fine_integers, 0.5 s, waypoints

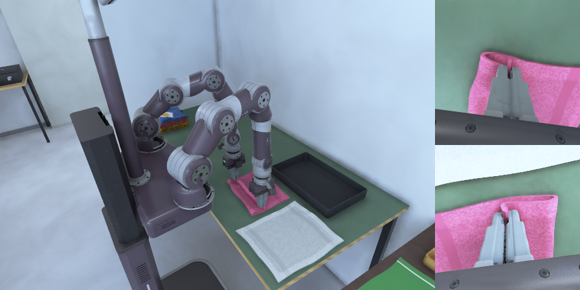R 377 -142 805, -1 0 -100, -100 6 1, 6. L 385 65 817, 1 0 -100, 100 -6 1, 4. Base. Camera -184 -806 1629, 42 75 -52, 85 -53 -7
37695,-14210,80544,21531,-22792,-17,623,38540,6455,81703,22762,21517,185,381,0,0,0

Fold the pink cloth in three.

37695,-14225,80540,21570,-22814,70,672,36859,6533,81856,22679,21443,248,0,6,16,-2
